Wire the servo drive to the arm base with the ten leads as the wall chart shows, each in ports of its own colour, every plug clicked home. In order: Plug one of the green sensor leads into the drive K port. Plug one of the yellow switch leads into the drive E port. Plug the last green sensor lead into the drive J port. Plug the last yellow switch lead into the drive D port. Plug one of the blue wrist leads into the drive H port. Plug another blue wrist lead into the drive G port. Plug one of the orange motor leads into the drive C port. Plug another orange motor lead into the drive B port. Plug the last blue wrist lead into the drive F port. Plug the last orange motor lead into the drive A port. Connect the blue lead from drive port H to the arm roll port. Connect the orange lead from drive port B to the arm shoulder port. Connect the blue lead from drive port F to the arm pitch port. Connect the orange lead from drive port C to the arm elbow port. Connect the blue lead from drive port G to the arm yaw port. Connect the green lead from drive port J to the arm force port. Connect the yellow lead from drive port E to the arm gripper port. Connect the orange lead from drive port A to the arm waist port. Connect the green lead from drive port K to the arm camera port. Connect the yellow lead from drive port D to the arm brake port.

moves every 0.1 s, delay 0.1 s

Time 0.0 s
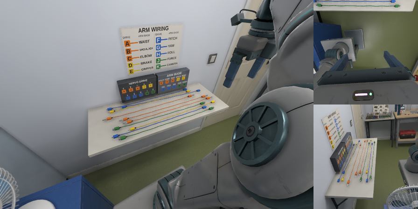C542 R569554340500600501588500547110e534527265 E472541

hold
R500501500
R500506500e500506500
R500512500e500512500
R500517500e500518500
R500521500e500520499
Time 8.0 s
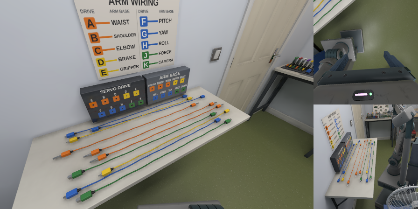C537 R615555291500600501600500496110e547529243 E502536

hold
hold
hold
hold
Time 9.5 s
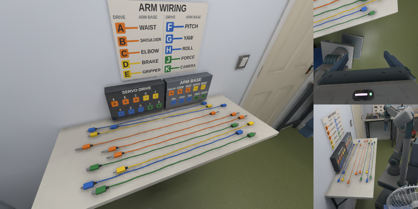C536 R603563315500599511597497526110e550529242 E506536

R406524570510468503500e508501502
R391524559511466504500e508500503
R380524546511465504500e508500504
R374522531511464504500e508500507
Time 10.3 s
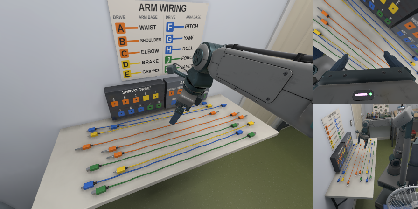C536 R510581347471592527533483593110e555528248 E506536

R396513459511468506500
R409512451509471507500
R424511448507475507500
R439509450506478506500
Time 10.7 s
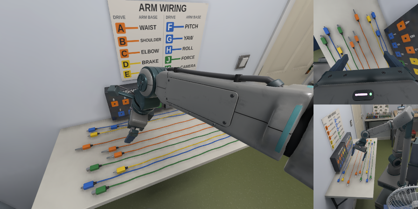C536 R473586333455586524497472596110e555528251 E506536

R452508455505482505500
R465506462503486504500
R477504472502491503500
R488502484501495502500
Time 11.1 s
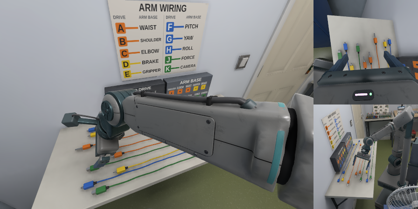C536 R452589314444581517474464590110e554528252 E506536

hold
hold
hold
R500500500
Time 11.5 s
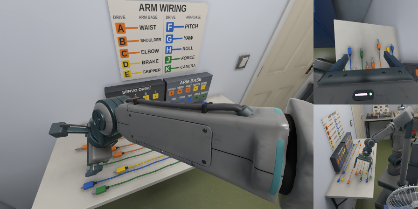C536 R449590310442580515471463588110e554528252 E506536

R501498500
R505489502
R510480502500500500460
R513481500500500500460
R512493497500500500460
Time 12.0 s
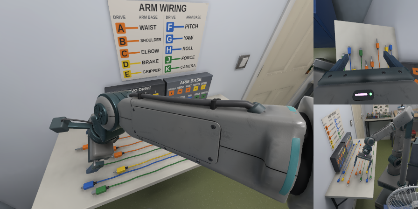C536 R451586311442580515471463588092e556528251 E506536

R507522496500500500464
R501548497500500500470
R495556498
R492547499
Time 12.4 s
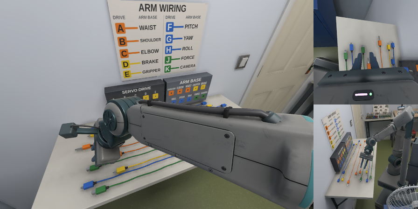C536 R453593309442580515471463588022e558528250 E506536

R490531499
R490518500
R492509500
R495505500
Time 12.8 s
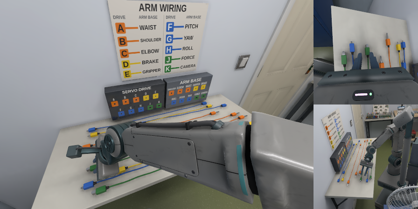C536 R449608309442580515471463588022e551527256 E506536

hold
hold
hold
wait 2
R495503503
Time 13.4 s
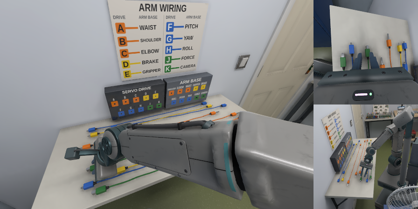C536 R448609309442580515471463588022e550527256 E506536

R490505506
R491508505
R495508503
R499507501
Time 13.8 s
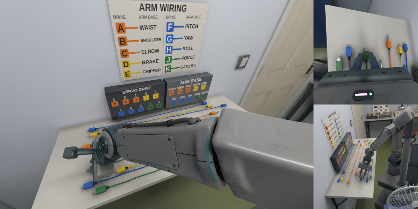C536 R445611311443580515471463588022e547527259 E506536

R499505500
hold
hold
hold
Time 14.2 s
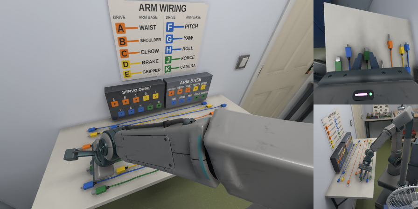C536 R445613311443580515471463588022e545527260 E506536

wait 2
R501501500
R501502500500499500500
R501503500
R501504500
R500505500
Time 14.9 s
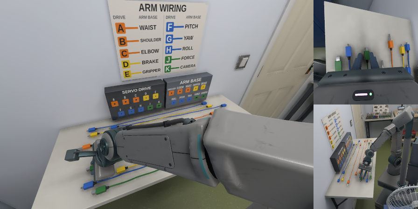C536 R445614311442580515470463588022e545527260 E506536

R500506500
R500500500
hold
hold
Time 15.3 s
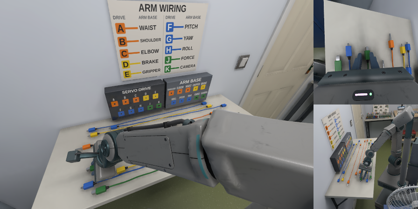C536 R445614311442580515470462588023e545527260 E506536

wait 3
R500501500
R500502500
R499502502
R498502504
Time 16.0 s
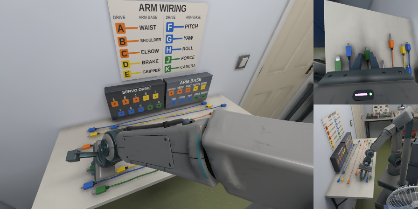C536 R445614311442580515470462588022e545527260 E506536

R498502505
R498502504
hold
hold
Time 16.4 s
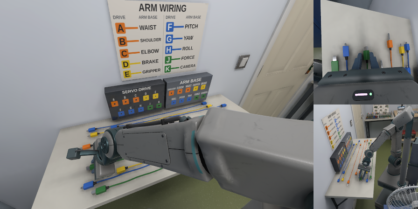C536 R444614313442580515471462588023e544527261 E506536

hold
R500501501
R499501502500500500497
R499501501500500500496
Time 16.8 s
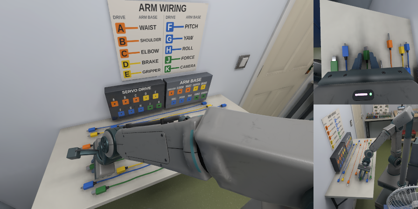C536 R444615313442580515470462588023e544527261 E506536

R500500500
R500499500500500500497
hold
R500500500500500500497
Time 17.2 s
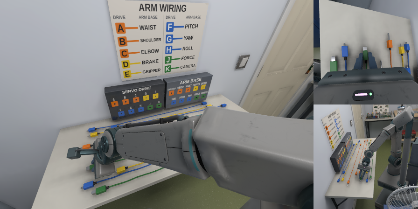C536 R444615313442580515470462588016e543527261 E506536

hold
hold
R500500500499500500500
R500501501493500498500
R500502501487500496500
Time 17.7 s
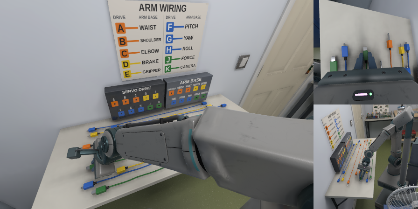C536 R444615313443581514470464588014e542527262 E506536

R500502502484500494500
R500503501483500494500
R499504502483500494500
R499504502484500494500
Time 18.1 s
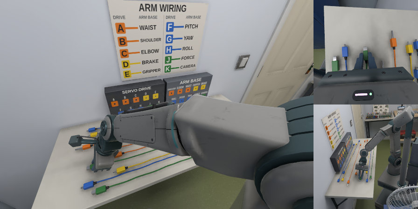C536 R444615314449586495468487594014e535527268 E506536

R500503501489500496500
R500502501
hold
hold
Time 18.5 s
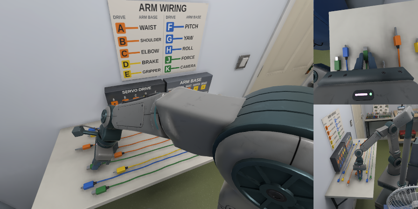C536 R444616314453587483468501595014e532528271 E506536

R500498500501500500493
R500494500501501500493
R500490500500501500493
R500490500500500500500
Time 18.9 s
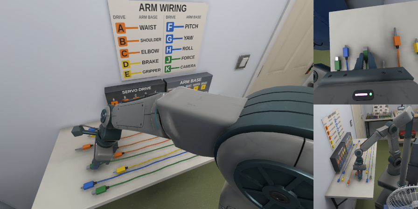C536 R444615314453587484468500595013e532528270 E506536

R500494500
hold
R500499500
hold
